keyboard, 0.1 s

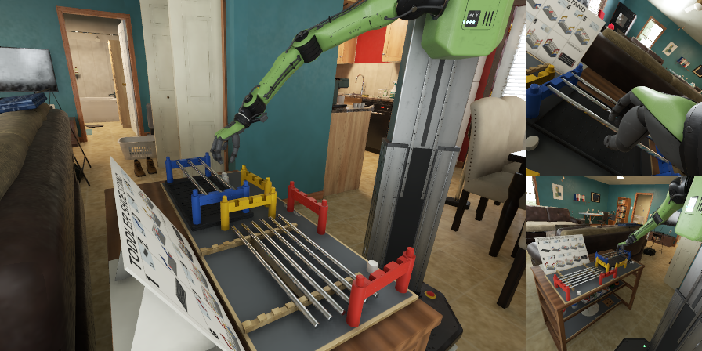R -126 286 948, -7 100 -6, -87 -9 -49, 29, tips 15 25 125, 24 68 126, 7 69 126, -10 40 66. Base. Camera 441, 1 34 94, 100 -3 0

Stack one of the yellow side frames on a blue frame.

> d19 f5 w3 i2 q1 l2
